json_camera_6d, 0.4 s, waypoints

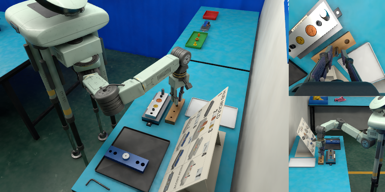R 167 13 1115, 4 76 65, 86 -35 36, 25. Base. Camera 1620, -4 -76 -65
{"arm": {"position": [0.167, 0.013, 1.115], "rotation": [-0.500, -0.550, 0.668, 0.865, -0.354, 0.356], "gripper": 0.025}, "base": [0.000, 0.000, 0.000]}

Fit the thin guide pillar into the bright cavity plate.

{"arm": {"position": [0.168, 0.012, 1.115], "rotation": [-0.500, -0.549, 0.670, 0.865, -0.354, 0.355], "gripper": 0.000}, "base": [0.000, 0.000, 0.000]}
